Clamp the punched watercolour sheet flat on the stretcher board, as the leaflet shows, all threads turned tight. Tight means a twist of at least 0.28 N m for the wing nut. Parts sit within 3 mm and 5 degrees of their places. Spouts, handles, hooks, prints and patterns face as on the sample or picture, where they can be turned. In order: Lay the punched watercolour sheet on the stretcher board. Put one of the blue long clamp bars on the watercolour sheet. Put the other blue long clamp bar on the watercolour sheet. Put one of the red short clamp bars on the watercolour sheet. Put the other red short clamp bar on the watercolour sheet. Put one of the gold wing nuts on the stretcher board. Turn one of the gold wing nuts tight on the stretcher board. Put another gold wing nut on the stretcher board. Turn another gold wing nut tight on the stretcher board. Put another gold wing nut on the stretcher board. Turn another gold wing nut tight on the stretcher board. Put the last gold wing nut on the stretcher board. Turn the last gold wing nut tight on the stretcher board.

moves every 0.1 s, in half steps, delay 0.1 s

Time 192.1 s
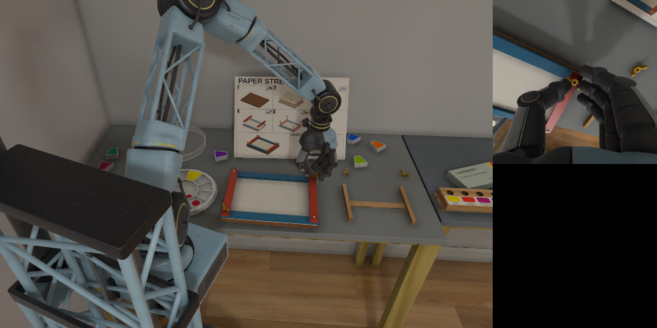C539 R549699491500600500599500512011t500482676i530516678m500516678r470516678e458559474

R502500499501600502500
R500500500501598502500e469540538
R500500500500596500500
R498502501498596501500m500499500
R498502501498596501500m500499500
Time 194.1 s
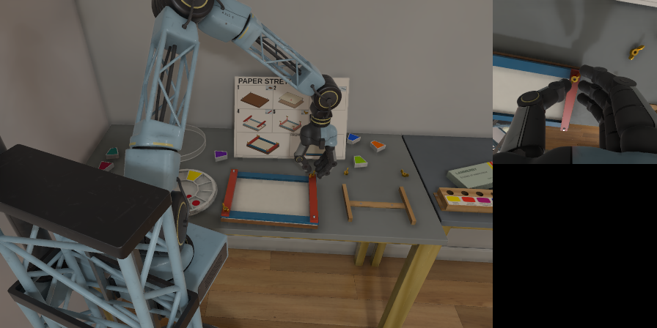C539 R549695492500600500599500512011t500482676i530516678m500516678r470516678e457557473

R500498500500400500500
R500500500500398500500e532474463
R502500499499396498500
R498500501499394498500
R501498502500394500500e534476462
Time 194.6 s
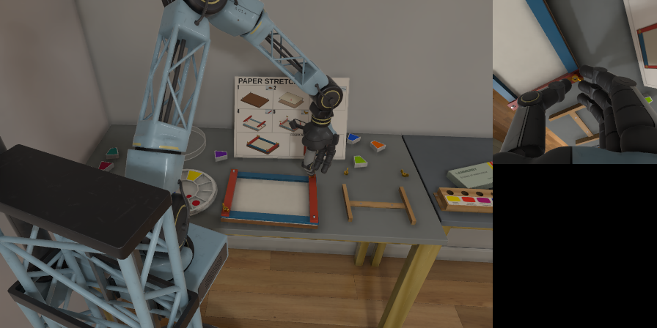C539 R549695491501600500552500586011t500482676i530516678m500516678r470516678e465550463

R501498502500396500500
R500500500500396500500
R498500501500396500500e532482463
R500510500502432499500
R500526500500488500500
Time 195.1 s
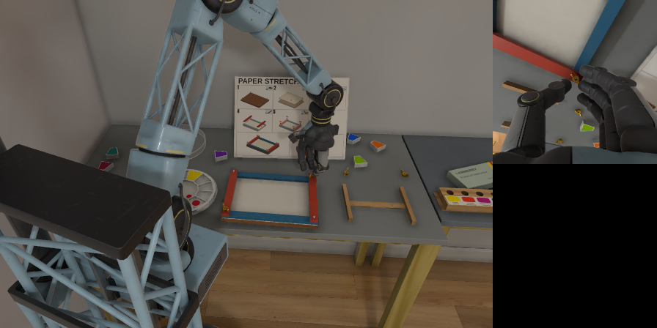C539 R549695492500600500463500593011t500482676i530516678m500516678r470516678e474545454

R498528501501544502500
R500516500501582502500e478520537
R500504497500600500500
R500500497500604500500
R502502499500606500500
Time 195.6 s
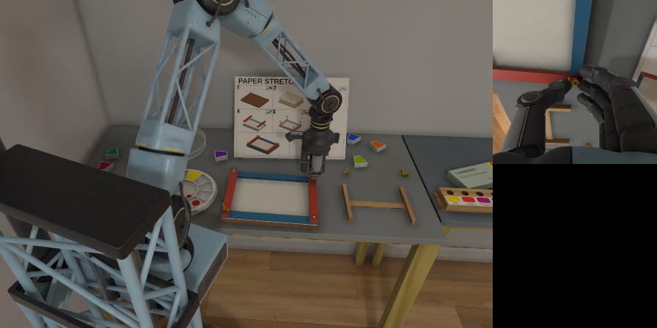C539 R549699492500600500516500599012t500482676i530516678m500517678r470516678e472549459

R502500499500606500500m500498500e463526540
R500500500498604501500
R499500498500602503500e463530540
R500500497501600502500
R499500498500600500500
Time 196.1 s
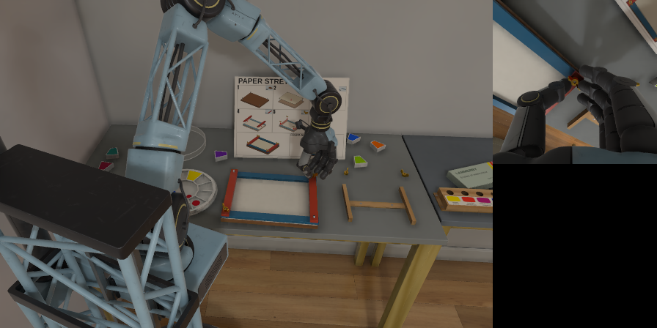C539 R549699491500600500588500547011t500482676i530516678m500516678r470516678e463555469

R499502498500600500500e464534539
R499502498500600500500
R500502500498598501500t500500499
R500500500500598503500m500499499e469538536
R500500500501596502500
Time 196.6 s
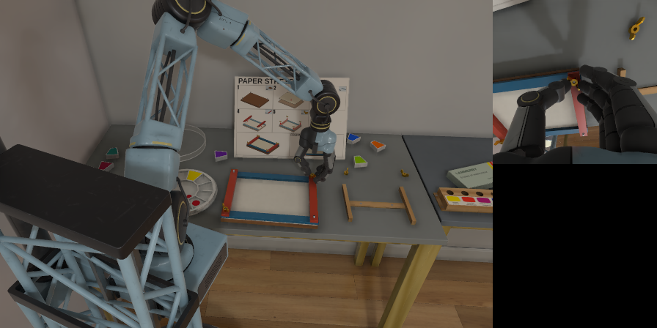C539 R549699491500600500592500462012t500481676i530516678m500516678r470516678e455563478

R498500501500596500500
R500500500500596500500t500501500e471540532
R500500500498596501500t500502500
R501500502500594500500e476544531
R501500502500568500500
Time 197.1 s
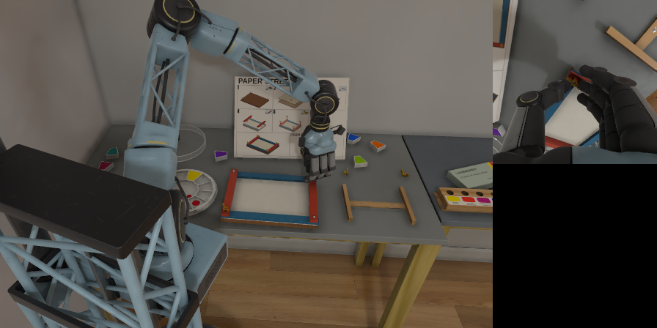C539 R549699491500600500532500405012t500481676i530516678m500516678r470516678e447573486

R500500500500532500500
Rt500502499m500498500
hold
hold
R503488498500488500500t500502499
R503472498500472500500
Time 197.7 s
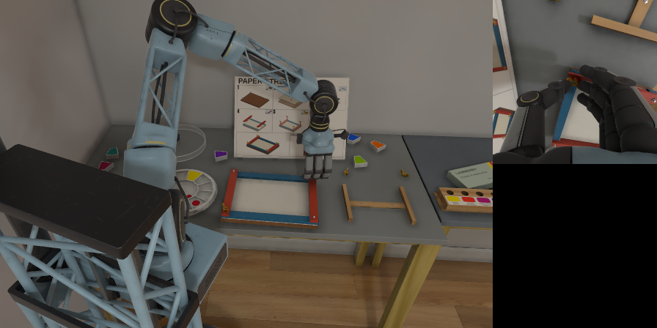C539 R548699491500600500511500401012t500481676i530516678m500517678r470516678e445576489

R502470499500446500500
R500484500500422500500t500501500e515462474
R500498500500408500500t500500501m500501500e520464473
R500502500500404500500t500499501
R502500499502404499500
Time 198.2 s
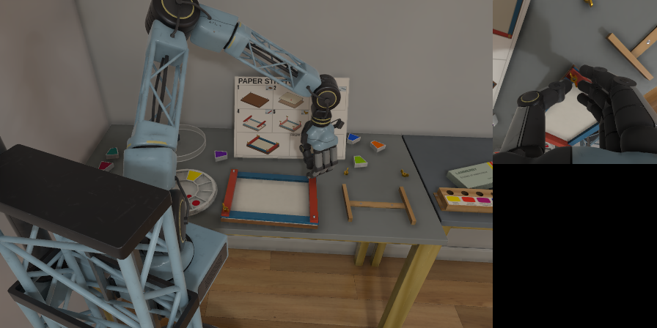C539 R549695491500600500558500419009t500483675i530516678m500515678r470516678e448569483

R502498499502406499500e525462466
R500498500499406498500
R498500501499402498500
R500500500500400500500
R502500499500400500500e532466463
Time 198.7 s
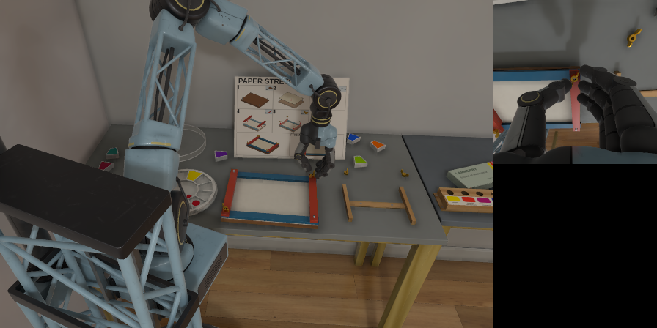C539 R549695491500600500600500499011t500482676i530516678m500516678r470516678e457557472

R500500500502400499500
R501498502502398499500e531472464
R502498499500396500500
R500500500499396498500
R498500501499396498500
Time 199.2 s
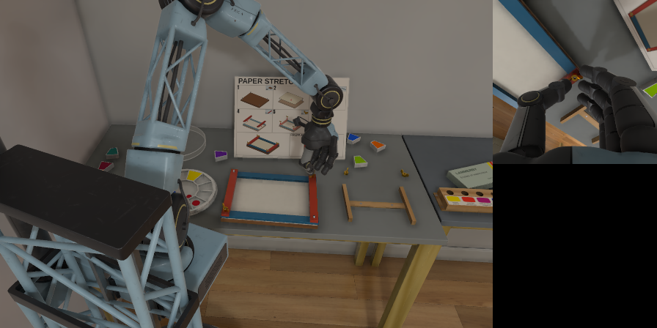C539 R549695491500600500562500578011t500482676i530516678m500516678r470516678e466550463

R500498500500396500500e534478462
R501498502500396500500
R500500500500396500500
R500502500500402500500e532486469
R500516500500446500500
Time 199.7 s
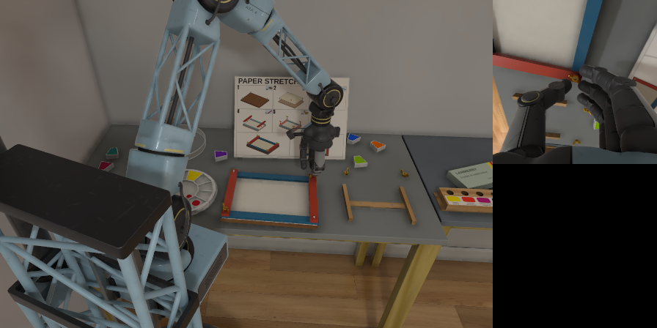C539 R549695492500600500484500599011t500482676i530516678m500516678r470516678e473546455

R500528500500504500500
R500526500500558500500
R502512499500588500500e473520538
R500502500500602500500e464520539
R502500499500606500500
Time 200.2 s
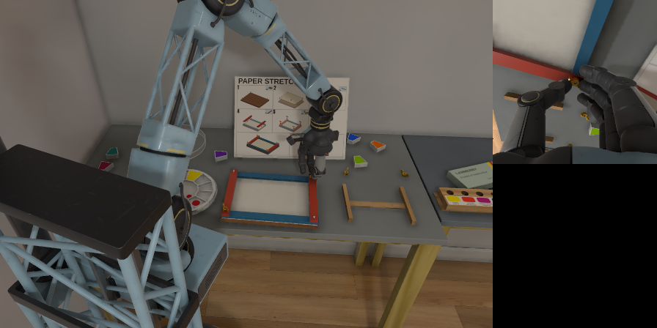C539 R549699492500600500493500600012t500482676i530516678m500517678r470516678e473548458

R502502499500608500500m500498499e463524540
R503502498500608500500t500501499
R502502496500606500500m500497499e462530543
R502502496500606500500t500502499
R500502497500604500500
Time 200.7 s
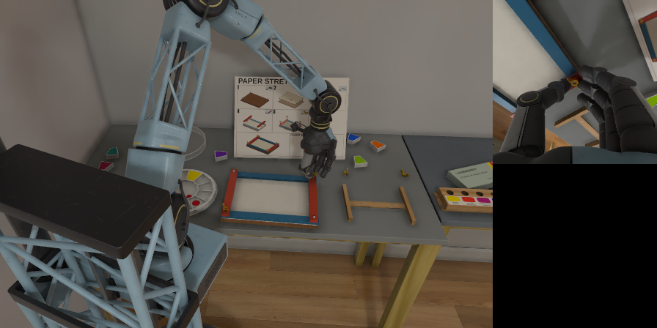C539 R549699492500600500575500566014t500480676i530516678m500518678r470516678e464554468

R500502497500604500500t500503499m500496500e464534539
R500502497501604502500
R500502497498594501500t500504499e469536538
R500502497498578501500m500495499
R500502497498558501500t500506498
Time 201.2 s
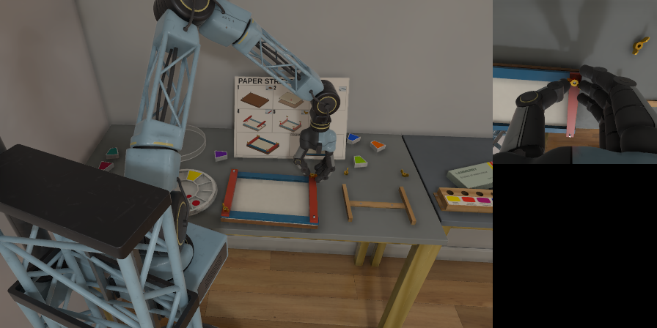C539 R549699491500600500598500479016t500479677i530516678m500518679r470516678e455563478

R500502497500540500500e486518515
R500504497500524500500t500507498m500494498
Rt500508497m500493498
Rt500509497
hold
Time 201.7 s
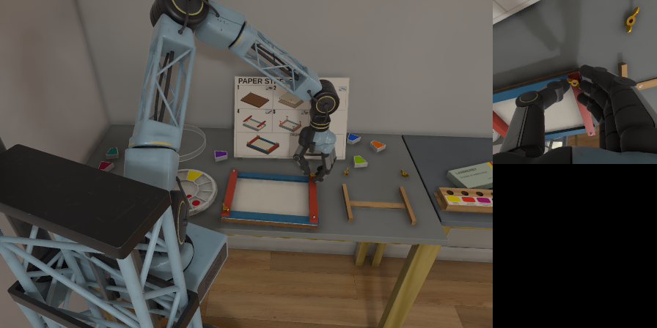C539 R549699491501600500591500458016t500479677i530516678m500518679r470516678e453565480

Rt500510497m500492497
R502502499500480500500m500491497
R500502497500442500500e521480482
R502494496500426500500t500510497m500491497
R500474497500438500500t500509497
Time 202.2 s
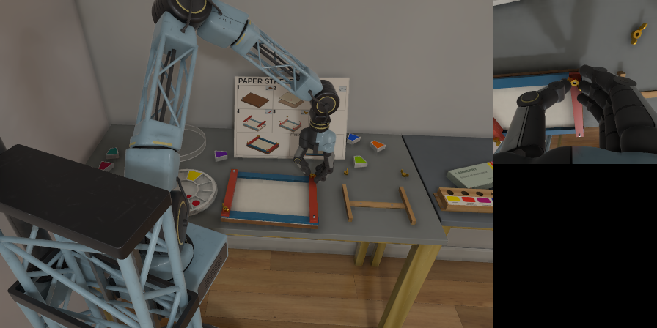C539 R549699491501600500599500484010t500483676i530516678m500516678r470516678e455563478

R500464500500460500500
Rt500499500m500498499
R500494500t500495502m500504502
Rt500493502m500505502
R500498500500500500500m500505502
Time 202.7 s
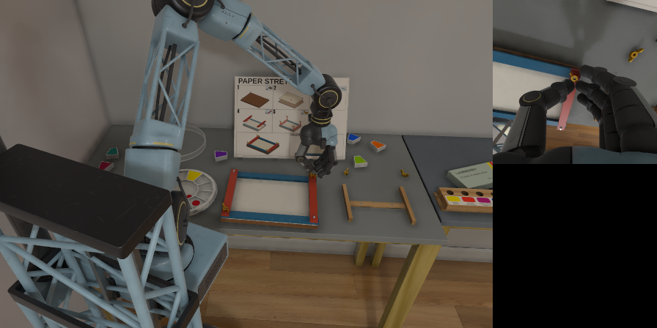C539 R549694491500600500600500508003t500486675i530516678m500512677r470516678e457557473

R500510500500506500500
R500528500500522500500e498524521
R500534500500544500500e494536532
R498522501500570500500e484540535
R500506500501586502500e477536532
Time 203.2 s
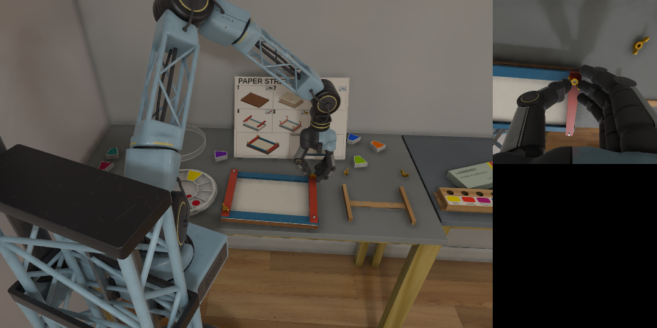C539 R549699491500600500598500479011t500482676i530516678m500516678r470516678e455563478

R500500500501584502500
R500502500500566500500
R500502500500538500500m500497499
Rt500503499m500496498
Rt500504499m500494498
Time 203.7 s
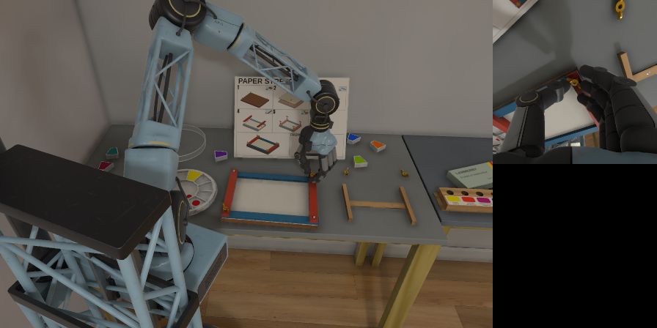C539 R549699491500600501580500440017t500479676i530516678m500520679r470516678e452567482

Rm500493498
R503502500500492500500t500505499
R502502499500456500500m500492497e513488490
R502500499499428498500t500505499m500491497
R500482500499432498500t500505499
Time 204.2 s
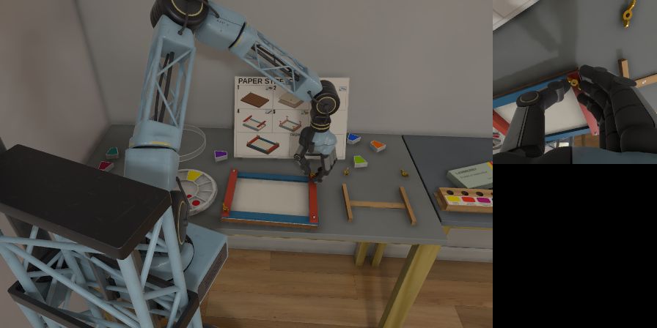C539 R549699491500600501594500465012t500481676i530516678m500517678r470516678e454564479

R500464500500452500500t500504499
R500468500500474500500t500502499
Rt500499500m500502501
R500500500t500497501m500504502
Rt500497501m500505502
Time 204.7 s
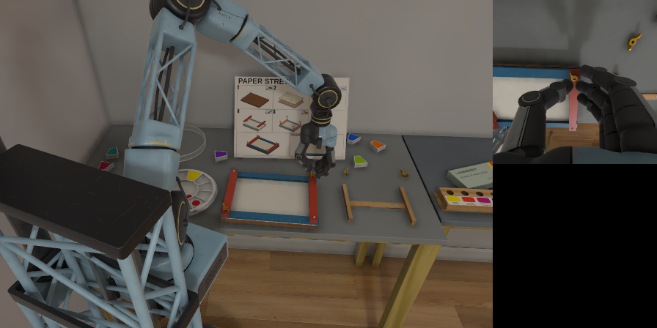C539 R549694491501600500599500487004t500484675i530516678m500512677r470516678e454559475

hold
Rt500499500
R501500502500498500500t500498500i500501500m500502500r500501500
R507498502500484500500t500495500i500504500m500505500r500505500
R515496506500468500500t500492500i500508500m500508500r500508500
R526494511500460500500t500489500i500511500m500511500r500511500
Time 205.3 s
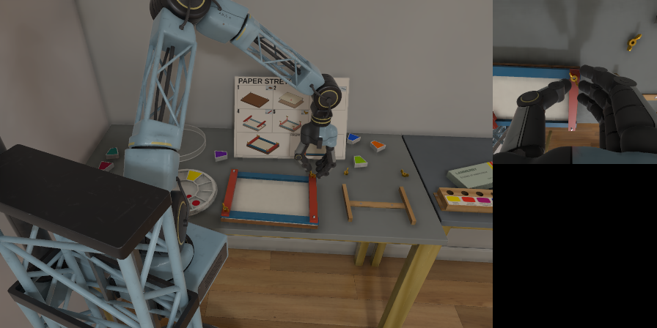C539 R549694491500600500600500491013t500481676i530517678m500517678r470517678e455559475

R536492515500460500500t500488500i500512500m500512500r500512500
R544492519500460500500t500490500i500509500
R554488522500460500500m500506500e541512502
R562488526500460500500
R567488530502460499500
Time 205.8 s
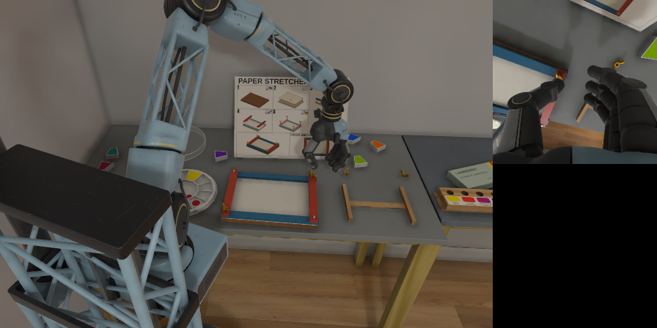C539 R559692495500600500596500527040t500467676i530531678m500531678r470531678e464559473

R570490530502460499500
R570494530502460499500
R564502529500460500500
R556508525502460499500
R543518518502460499500e541526504
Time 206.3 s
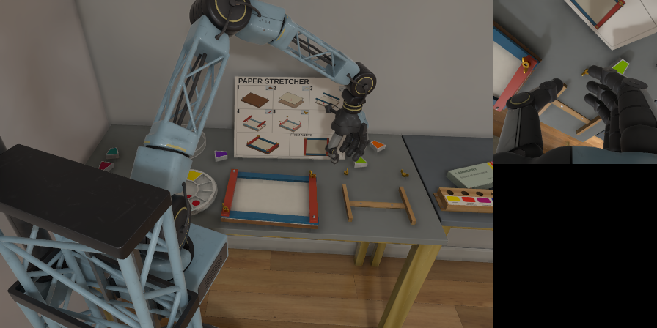C539 R576691503500600500581500559043t500466676i530532678m500532678r470532678e479565474

R530524513502460499500
R516526508502460499500
R505520504502464499500
R502510499502476499500
hold
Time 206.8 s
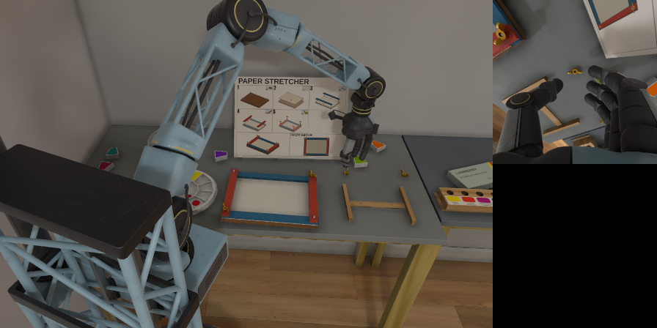C539 R583696506500600500556500583043t500466676i530532678m500532678r470532678e488569473

R500500500
hold
hold
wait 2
R497500500
hold
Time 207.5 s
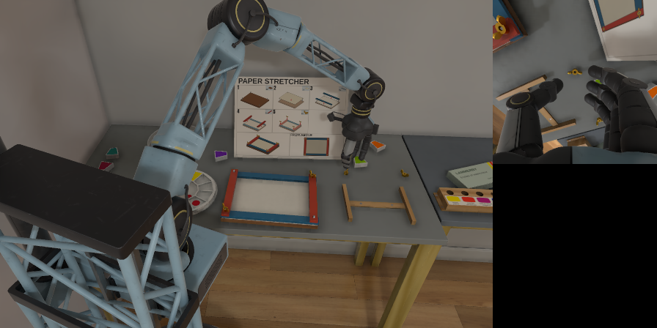C539 R583697506500600501552499585043t500466676i530532678m500532678r470532678e488569473

hold
hold
R500512503497498500500
R498524504497496500500
R498536504
R500538500500498500500
